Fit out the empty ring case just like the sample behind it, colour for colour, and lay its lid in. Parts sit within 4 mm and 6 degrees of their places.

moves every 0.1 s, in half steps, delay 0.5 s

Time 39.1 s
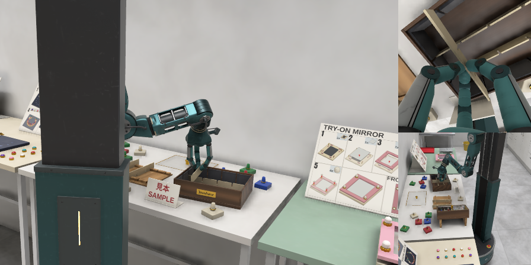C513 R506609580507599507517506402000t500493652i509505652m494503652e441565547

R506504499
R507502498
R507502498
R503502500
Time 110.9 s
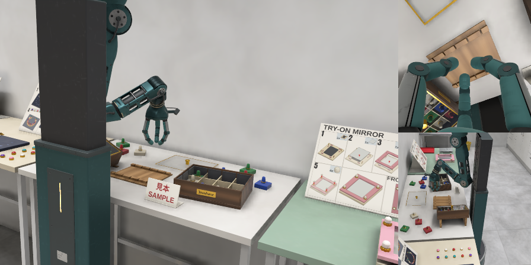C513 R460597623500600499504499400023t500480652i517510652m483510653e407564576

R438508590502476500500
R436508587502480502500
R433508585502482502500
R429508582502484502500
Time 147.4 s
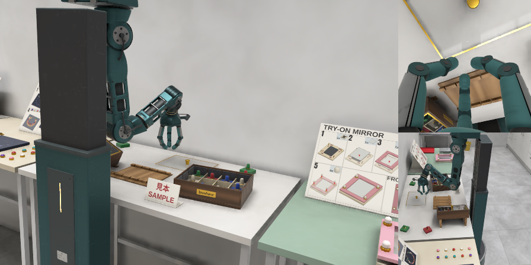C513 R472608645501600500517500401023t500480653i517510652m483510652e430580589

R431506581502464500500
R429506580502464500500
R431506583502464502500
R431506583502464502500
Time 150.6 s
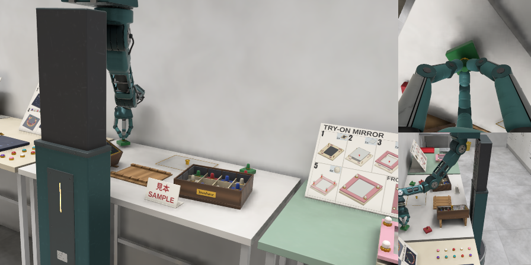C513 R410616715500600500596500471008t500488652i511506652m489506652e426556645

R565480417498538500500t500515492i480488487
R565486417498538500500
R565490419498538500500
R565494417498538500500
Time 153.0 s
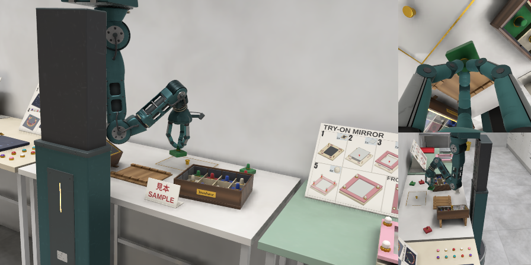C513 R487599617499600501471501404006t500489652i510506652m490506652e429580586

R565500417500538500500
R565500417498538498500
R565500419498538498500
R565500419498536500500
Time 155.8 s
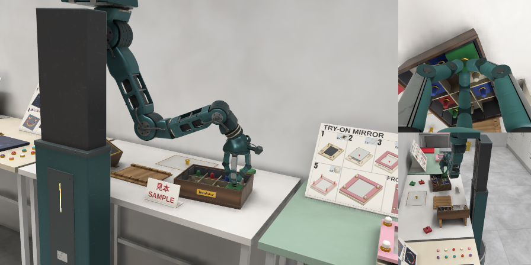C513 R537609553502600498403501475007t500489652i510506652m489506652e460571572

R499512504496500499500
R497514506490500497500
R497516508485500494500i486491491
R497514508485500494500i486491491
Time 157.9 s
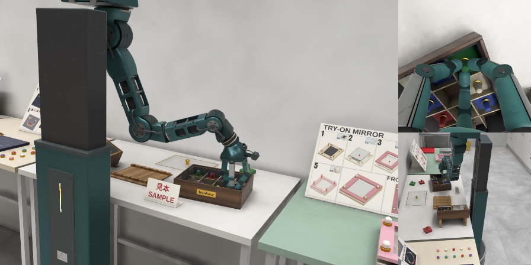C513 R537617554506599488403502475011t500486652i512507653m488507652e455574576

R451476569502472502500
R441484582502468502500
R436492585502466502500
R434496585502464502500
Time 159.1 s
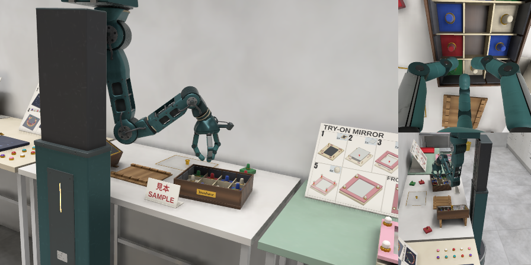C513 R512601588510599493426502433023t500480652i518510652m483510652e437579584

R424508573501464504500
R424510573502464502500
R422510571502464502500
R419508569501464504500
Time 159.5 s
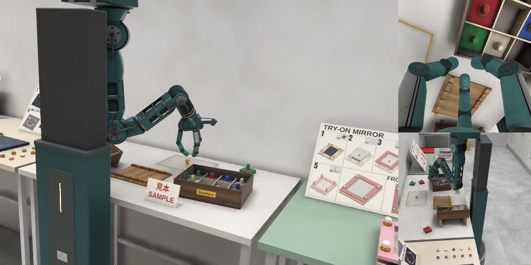C513 R497602605509599495446501416023t500480652i518510652m483510652e426580585

R419508569501464504500
R417510568501464504500
R415510568501464504500
R415508566501466504500
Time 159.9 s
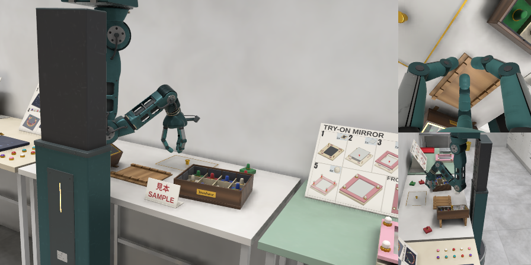C513 R482604619508600498467501406023t500480652i518510652m483510652e418579582

R413508564501464504500
R412508561501464504500
R410510561501464504500
R410510561501464504500
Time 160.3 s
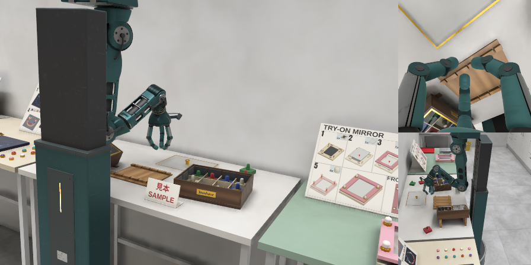C513 R463606635507600500496500400023t500480652i518510652m483510652e416579577

R410508559501464504500
R408508557499466504500
R407510555499466504500
R405510554499464504500
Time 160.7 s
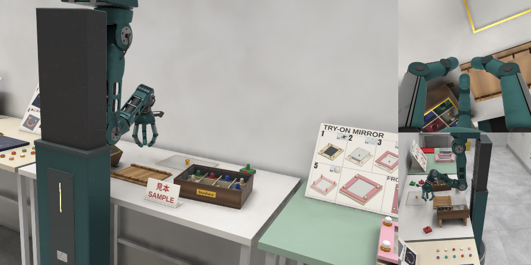C513 R447608647505600501519500402023t500480652i518510652m483510652e421579577

R403510552499464504500
R403510550500464502500
R404510548500466502500
R406510546499468504500
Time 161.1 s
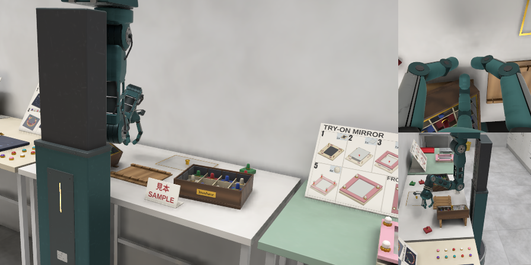C513 R428609659503600502545500410023t500480652i518510652m483510652e425580584

R417512542499470504500
R430516534499474504500
R450516523500482502500
R470516514502490502500
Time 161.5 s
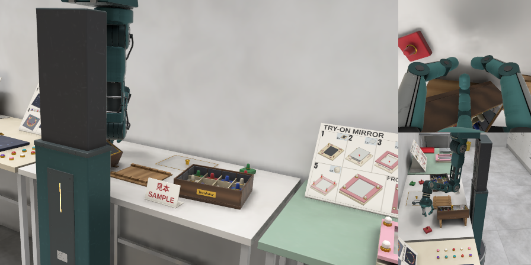C513 R405612671502600501569499427023t500480652i518510652m483510652e424579597

R487510506
hold
hold
hold
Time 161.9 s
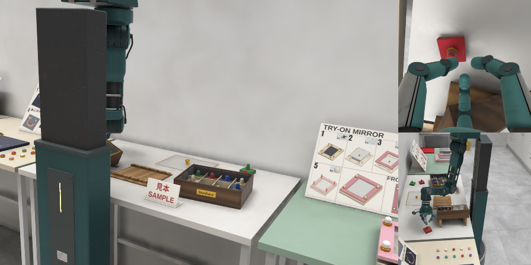C513 R387615679501600500583499444023t500480652i518510652m483510652e418576608

R500514500t500503500i498499500m502499500
R500524500t500505500i496498500m503498500
R500522500t500505500
Rt500505500i496498500m504498500
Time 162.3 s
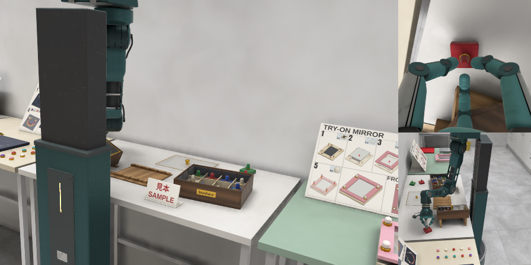C513 R383617681500600500586500448023t500480652i518510652m483510652e417576610

R500502500t500505500i496498500m504498500
Rt500505500i496498500
R500494500t500505500i496498500m504498500
R502486500t500503498i496498498m503498498
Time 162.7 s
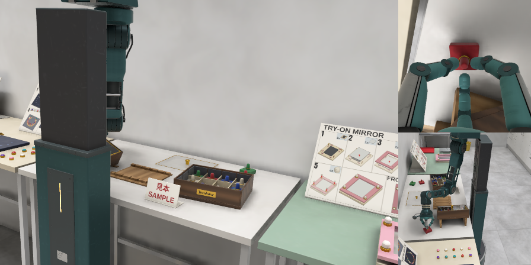C513 R383619680500600500585500448022t500481652i517510652m483510652e417576610

R510470498500504500500t500508495i489494493m511494493
R523456493498506500500t500514492i482490488m518490488
R542446488498512500500t500515491i481489487m519489487
R561444483500520500500
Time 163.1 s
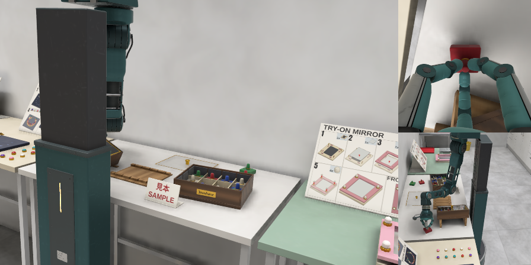C513 R383621681500600500585500448010t500488653i512507653m488507652e417576609

R581450476500526500500
R596460468498530498500m518490488
R601472463498534498500
R601478461498534500500
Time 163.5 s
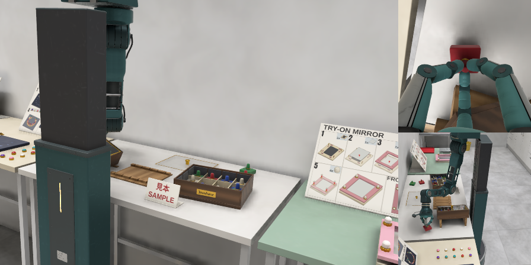C513 R385615680500600500584500446007t500490652i511506652m489506651e418576610

R597486458498534500500
R598490454498536498500
R597492450500536498500
R593494445500536498500
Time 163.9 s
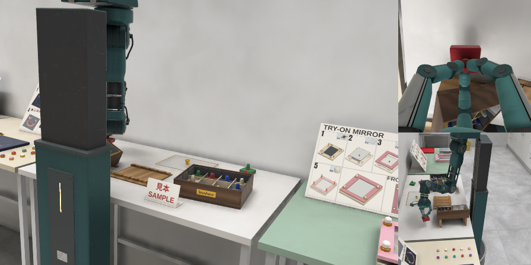C513 R401604675499600500573501432006t500490651i511506652m489506651e422577605

R592498443498536498500
R590498441498536498500
R587498436498536498500
R583498432498538498500
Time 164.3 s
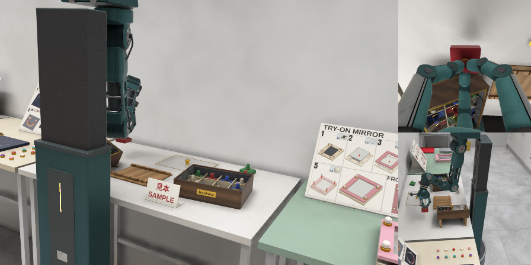C513 R422601666499600500554501416006t500490651i511506652m489506651e426579596

R582500427498538498500
R578500425498536498500
R574500422498536500500
R573500420498538500500
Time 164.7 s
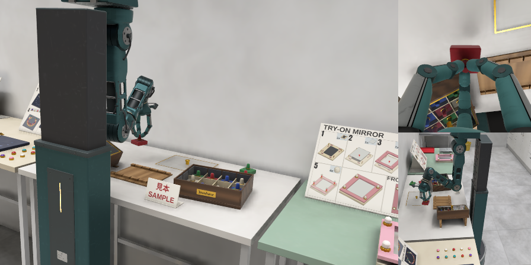C513 R441600654499600501530501405006t500490651i511506652m489506651e426580587

R569500417498538498500
R564500413498536498500
R560500410498536498500
R558500408498536500500
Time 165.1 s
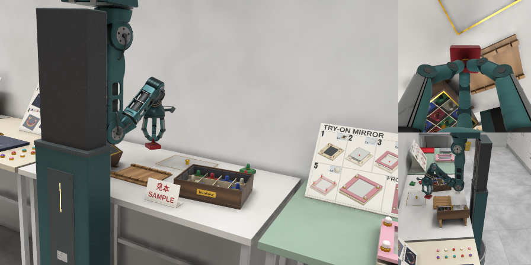C513 R458599639499600501503501400006t500490651i511506652m489506651e422580582

R555502407498536500500
R553502405498536500500
R547502402498534500500
R546502400498534498500
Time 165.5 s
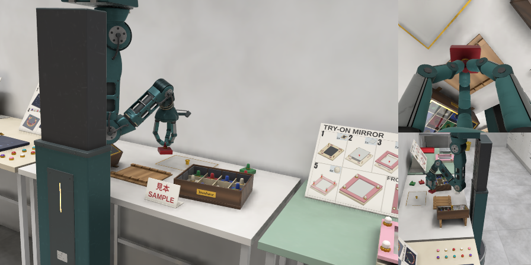C513 R473599622499600501476501403006t500490651i511506652m489506651e419580583

R540506399496534499500i480490487m519490488
R537506400496532499500
R530508411498528500500
R523512427498524500500
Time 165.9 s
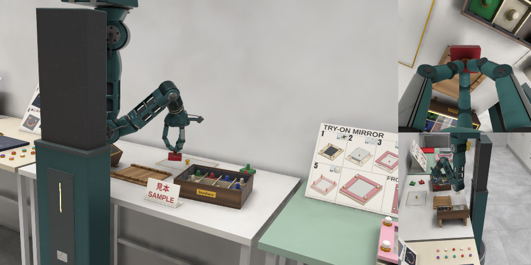C513 R484599602499600502451501413006t500490651i511506652m489506651e422580585

R518514448498516500500
R509514467498510500500
R504510484
hold
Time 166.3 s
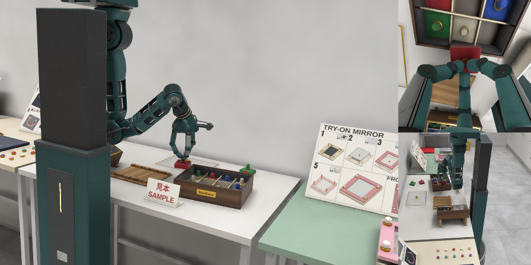C513 R492600581500600501432501427006t500490651i511506652m489506651e429580584

Rt500513493i480490487m519491488
Ri480490487m519491488
R500502500i480490487m519491488
R502512500498498498500i480490487m519491489
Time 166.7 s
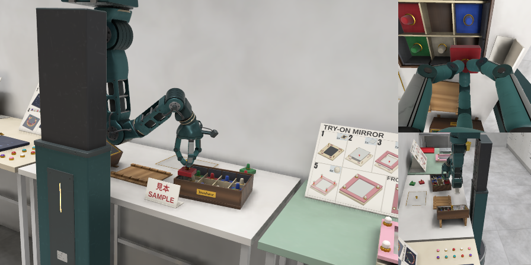C513 R496602569500600501423500436006t500490651i511506652m489506651e432579582

R502524502496498497500i480490487m519491489
R500528502i480490487m519491489
R494528499498500500500i480490487m519491488
R494522497i480490487m519491488
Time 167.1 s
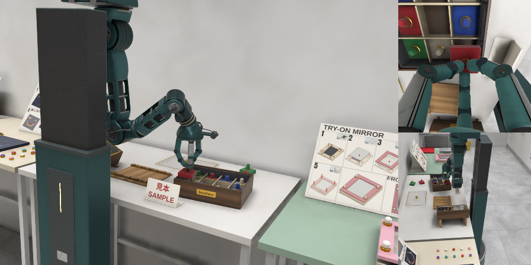C513 R496603569500600500423500437006t500490651i511506652m489506651e432579582

R496516497i480490487m519491488
R498510500i480490487m519491488
R500506500i480490487m519491488
R502506500i480490487m519491488
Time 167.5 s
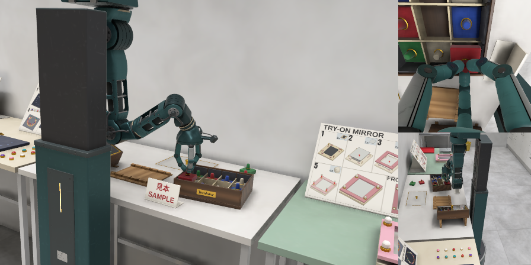C513 R496607569501600499423500436006t500490652i511506652m489506651e429580583

R502510500i480490487m519491488
R504512503497500504500i480490487m519491488
R506514503495500509500i480490487m519491488
R508514503494500515500i480490487m519491488
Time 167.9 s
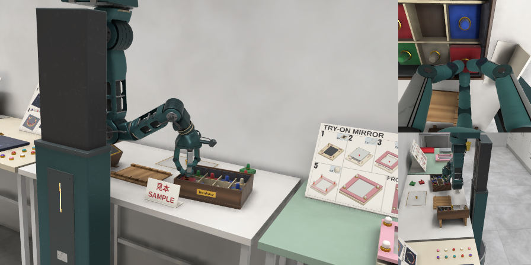C513 R496611569501600498423500436006t500490652i511506652m489506651e427580584

R508514503493500517500i480490487m519491488
R506514503i480490487m519491488
R502512502i480490487m519491488
R498508500500500500500i480490487m519491488
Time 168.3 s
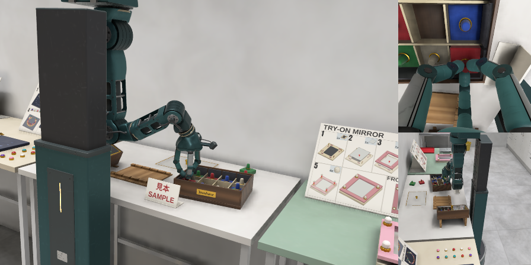C513 R496613569499600497423498436006t500490652i511506652m489506651e427580584

Ri480490487m519491488
Ri480490487m519491488
Ri480490487m519491488
Rt500510495i484493491m514493492
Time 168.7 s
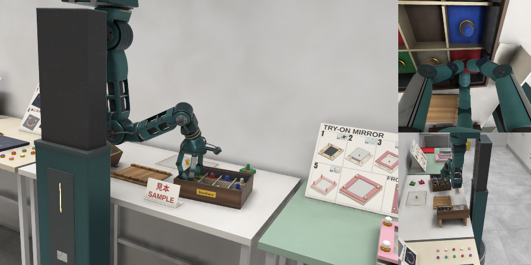C513 R497616569490599493424488436006t500490652i511506652m489506651e431580583

R500500500t500503498i494497497m505498497
R500498500t500499500i501500500m499500500
Rt500499500i501501500
R500496500t500499500i501501500m499501500
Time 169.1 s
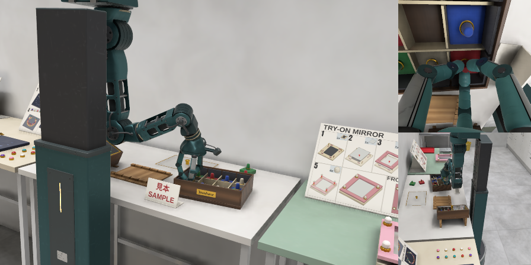C513 R497617569490599493424488436006t500490652i511506652m489506651e431580583

R500488500t500498500i501501500m498501500
R500476502t500493500i505503500m495503500
R503464505t500493500m495503500
R509456509i503502500m497502500
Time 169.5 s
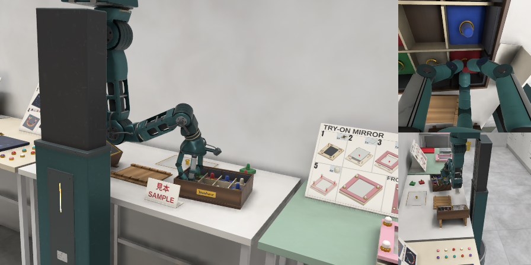C513 R497617569490599493424488436009t500489652i512507652m489507652e431580583

R521462521
R535474536502502498500t500499500
R551488552502504498500
R561496564502506498500
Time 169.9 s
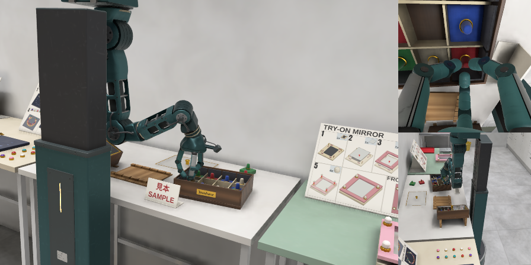C513 R497613569490599493424488436017t500484652i515509652m485509652e432579583

R568500571503506496500
R570504573
R571506576503504494500
R571508576503506494500
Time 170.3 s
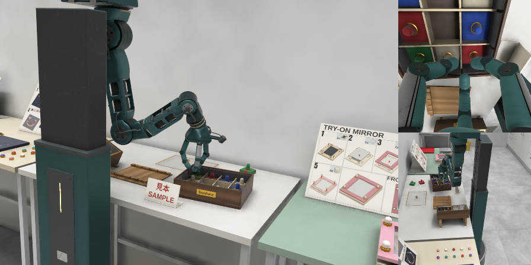C513 R501607574491599494423489437023t500480652i517510652m483510652e437579582

R570510573503506494500
R570512573503504494500
R571514576503504494500
R571514576503506494500
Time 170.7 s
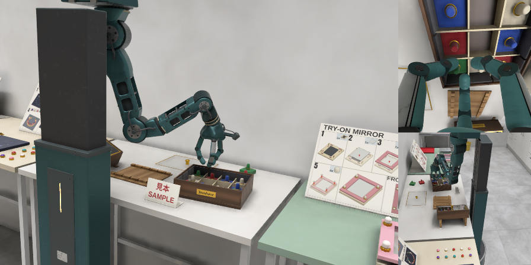C513 R515607588492600495421491439023t500480652i517510652m483510652e447577584

R571514576503506496500
R572514574503506496500
R572514574503504494500
R568514571503504494500
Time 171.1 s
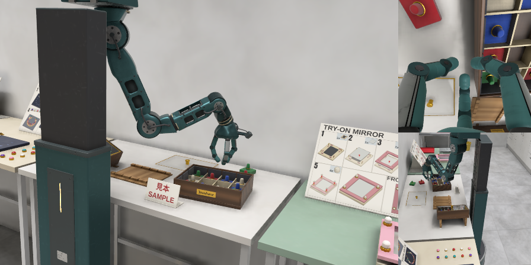C513 R530609604495600497419494442023t500480652i517510652m483510652e458573589

R559516562501504494500
R551516550501504494500
R535516534
R521514519503502496500
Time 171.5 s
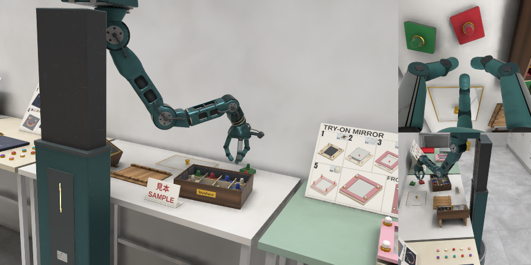C513 R548612622496600499416496446023t500480652i517510652m483510652e470566596

R509510507
hold
hold
R500514498t500502500i498499500m501499500
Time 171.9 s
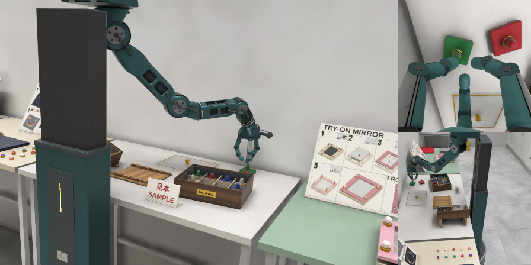C513 R560615635499600499415499448023t500480652i517510652m483510652e482556604

R500526498t500504500i496498500m503498500
R500522498
R502510500t500504500i496498500m503498500
R500504500t500504500i496498500m503498500
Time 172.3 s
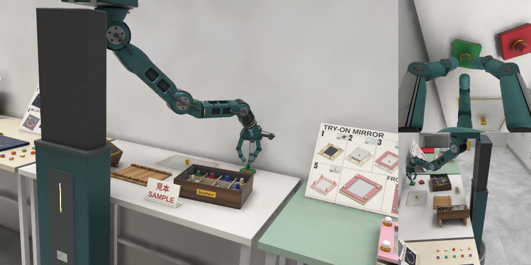C513 R561617637500600500414500448023t500480652i517510652m483510652e484552606

R498500500t500504500i496498500
R500494500t500504500i496498500m503498500
R500486498t500499500i499500500m504498500
R495470493t500503498i495497497m504498498
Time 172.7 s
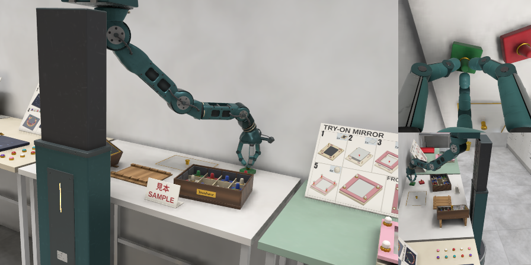C513 R561621637500600500414500448017t500483652i514508652m485509652e485552606

R486454484498498500500t500509495i487493492m511493493
R473444468496494501500t500512494i485491490m513492491
R459442451496492501500t500512494i484491490m514492491
R447450437496488501500t500513493i483490489m516491490
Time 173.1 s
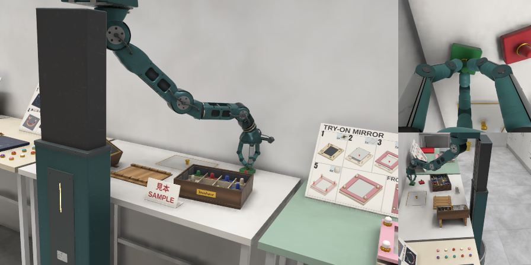C513 R562620637500600500414500448010t500487653i511507653m487507652e485552606

R438460426494486501500t500514492i481489487m518490488
R433470419494486501500
R434476417494486501500
R433482419494484501500
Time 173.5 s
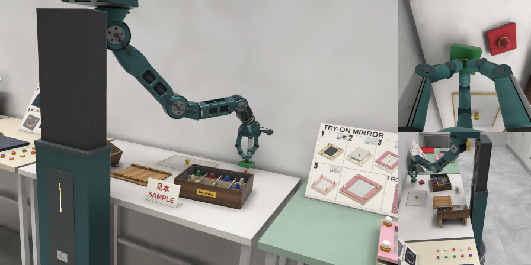C513 R558610632501600498416500446007t500488652i510506652m489506652e481557604

R433486419494484501500
R434492417492486501500
R433494419492486501500
R433496419494486501500
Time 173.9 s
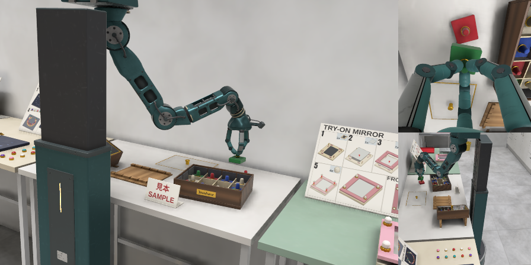C513 R545602616502600495421499438007t500489651i510506652m489506651e470566596

R437500422494486501500
R444504431494488501500
R454508442496490501500
R468512459496492499500
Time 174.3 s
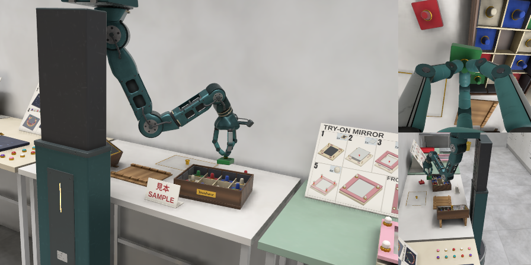C513 R531599598504599491428496430007t500489651i510506652m489506651e459572588

R481514477
R491510491
R499504496500500502500
hold
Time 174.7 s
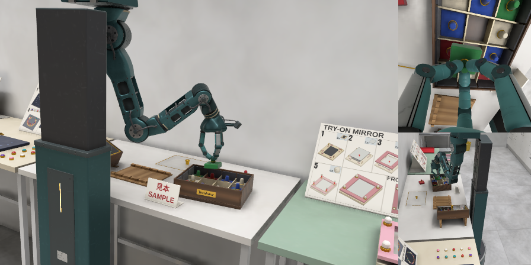C513 R518599583505599487435494424007t500489651i510506652m489506651e449576583

R500500500
R500502500
R500514498500502500500
R501526496498504498500
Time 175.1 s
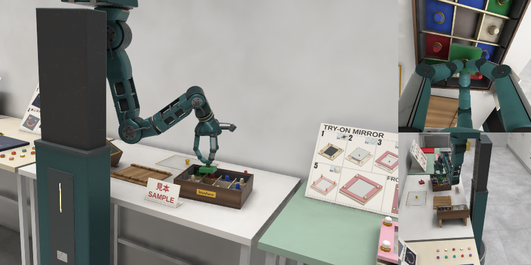C513 R514601578506599486437493422007t500489651i510506652m489506651e444578582

R500530498498504498500
R500528500
R500522500
R500516500
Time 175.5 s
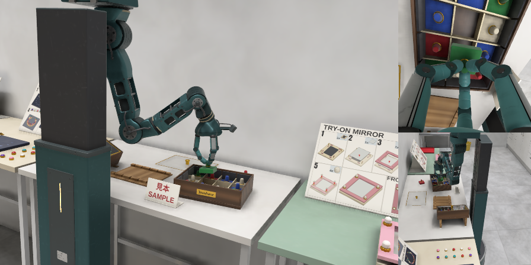C513 R514602578506599486437493422007t500489651i510506652m489506651e444577582

R497510504
R497506508
R499508506504500501500
R500512500508500503500
